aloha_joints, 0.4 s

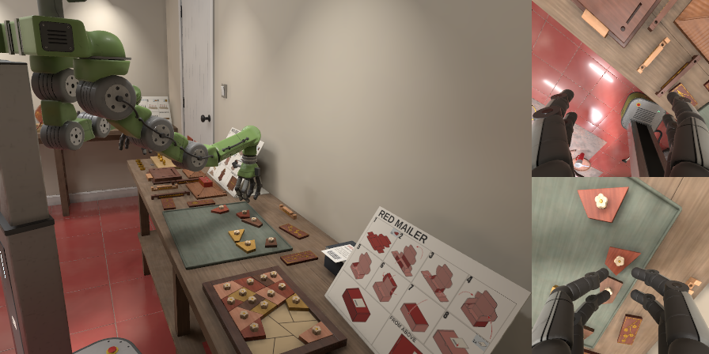R joints -7 49 -4 56 136 126 135, 656 -126 97, 0 0 -100, 99 13 0, 31, tips 19 -23 146, 18 23 146, -18 23 146, -18 -23 146. L joints 35 -2 83 32 62 -150 137, 460 464 208, -1 0 -100, 34 -94 0, 126, tips 18 74 147, 18 -74 147, -18 -74 147, -18 74 147. Torso joints 746. Base. Camera -303 -1172 640, 68 67 -30, 71 -70 4
[0.611, -0.027, 1.441, 0.567, 1.082, -2.623, 2.387, 1.00, 0.018, 0.074, 0.147, 0.018, -0.074, 0.147, -0.018, -0.074, 0.147, -0.018, 0.074, 0.147, -0.121, 0.858, -0.075, 0.975, 2.369, 2.191, 2.357, 0.24, 0.019, -0.023, 0.146, 0.018, 0.023, 0.146, -0.018, 0.023, 0.146, -0.018, -0.023, 0.146, 0.746, 0.000, 0.000, 0.000]

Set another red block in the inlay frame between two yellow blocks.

[0.613, -0.028, 1.442, 0.568, 1.083, -2.623, 2.386, 1.00, 0.018, 0.074, 0.147, 0.018, -0.074, 0.147, -0.018, -0.074, 0.147, -0.018, 0.074, 0.147, -0.122, 0.858, -0.080, 0.970, 2.379, 2.174, 2.368, 0.25, 0.019, -0.023, 0.146, 0.018, 0.023, 0.146, -0.018, 0.022, 0.146, -0.018, -0.024, 0.146, 0.746, 0.000, 0.001, 0.000]
